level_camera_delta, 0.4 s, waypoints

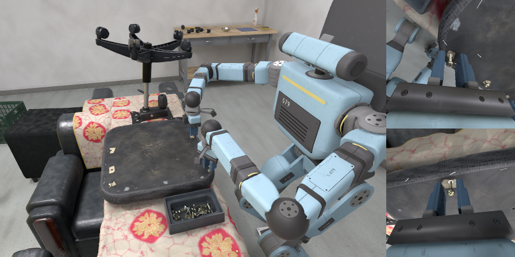R -4 650 1002, 0 100 0, 29 0 -96, 22. L 66 656 754, 0 100 0, -76 0 65, 22. Camera 753, 0 54 84, 100 0 0

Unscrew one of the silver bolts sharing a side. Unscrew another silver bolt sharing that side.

R500501500500608500500 L500500500500608500500
